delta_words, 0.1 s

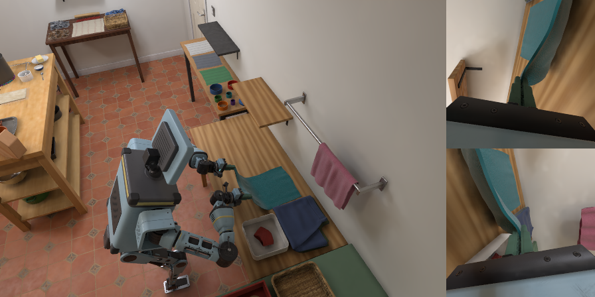R 89 1411 925, 86 42 30, 40 -91 13, 4. L 1 1405 1142, 85 43 31, -41 90 -14, 2. Base. Camera 2349, -3 73 68, 100 4 0

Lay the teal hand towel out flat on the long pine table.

R left 11 down 17 near 3 tipnear 1 tipleft 1 open 2 L left 12 down 18 near 3 tipnear 1 tipleft 1 close 2
